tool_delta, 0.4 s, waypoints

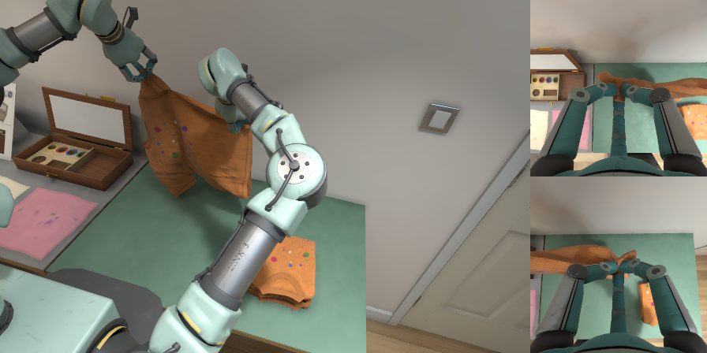R -28 423 749, 16 79 60, 74 31 -60, 2, tips 0 -10 144, 8 4 143, -8 4 144. L -299 338 820, 16 79 60, 94 -31 17, 3, tips 0 10 144, 9 -4 144, -8 -4 144. Base. Camera 819, 6 63 77, 100 -10 0

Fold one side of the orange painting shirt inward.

R494502497499498500498t500510495i488493492m514492491 L493498498501498500497t500490495i487507492m513507491 B500500500
